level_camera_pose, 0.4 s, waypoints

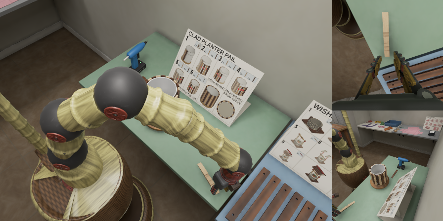R 210 947 261, -1 100 0, 89 1 46, 40. Base. Camera 1001, 0 83 55, 100 0 0
R553737315499600500589501546040 B500500500

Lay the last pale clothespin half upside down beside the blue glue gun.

R552745315499600500589501546030
